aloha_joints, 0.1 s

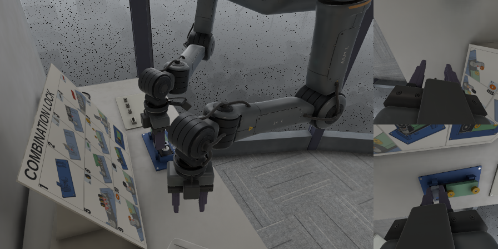R joints 6 -2 -51 92 27 -98 24, 343 41 70, 0 0 -100, 0 -100 0, 18. L joints -14 3 3 114 18 -101 52, 347 300 90, 0 0 -100, 95 -32 0, 49. Torso joints 562. Base. Camera 495 633 595, -31 -74 -60, -93 37 2
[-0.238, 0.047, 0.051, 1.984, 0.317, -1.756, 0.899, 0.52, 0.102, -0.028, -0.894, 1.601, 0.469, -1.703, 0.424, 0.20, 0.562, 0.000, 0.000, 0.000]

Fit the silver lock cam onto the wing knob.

[-0.237, 0.047, 0.052, 1.984, 0.317, -1.756, 0.899, 0.52, 0.097, -0.042, -0.877, 1.582, 0.468, -1.698, 0.417, 0.13, 0.562, 0.000, 0.000, 0.000]
